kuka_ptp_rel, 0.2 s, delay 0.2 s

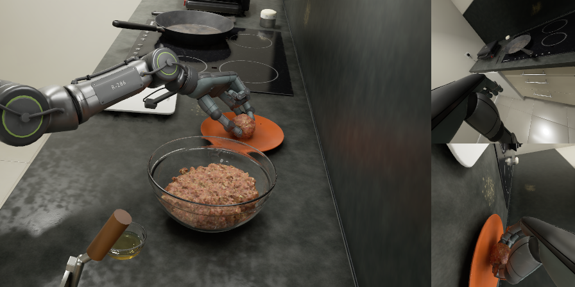R joints 40 12 59 -21 -42 -20, 890 -394 39, 36 -68 -64, 92 39 9, 41, tips 18 25 148, 28 83 149, 7 85 149, -12 48 78, -25 46 70. L joints 31 50 98 46 -88 14, 689 496 210, 0 0 -100, -100 0 0, 114, tips 18 13 147, 25 -124 148, 5 -124 149, -15 -125 145, -33 -123 122. Torso joints 856. Camera 81 -1122 594, 62 61 -49, 74 -67 9

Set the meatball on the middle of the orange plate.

R: PTP_REL {A1 -0.25, A2 -0.09, A3 1.67, A4 0.44, A5 -1.33, A6 -0.71}
R: GRIP(86.2)
R: SET_thumb({thumb_x -0.1, thumb_y -3.3, thumb_z 0.1})
R: SET_index({index_x 0.0, index_y 3.7, index_z 0.1})
R: SET_middle({middle_x 0.0, middle_y 3.5, middle_z 0.1})
R: SET_little({little_x -0.4, little_y 0.0, little_z 0.9})
